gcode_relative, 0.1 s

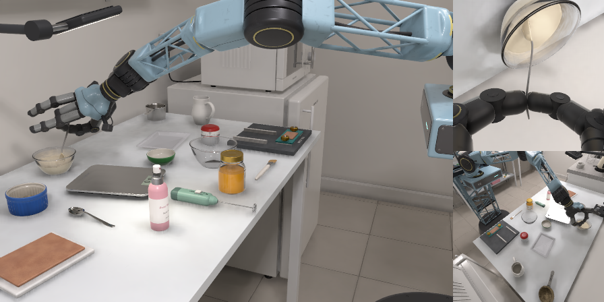R 1107 141 109, 77 14 -62, 26 83 50, 0, tips 0 -13 157, 30 103 173, 0 7 159, -30 94 176. Camera 263 1147 492, 32 -89 -34, -94 -34 0

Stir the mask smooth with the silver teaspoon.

G91 G1 X10.6 Y-3.7 Z-0.1 A0.0 B0.0 C0.0 S0.5
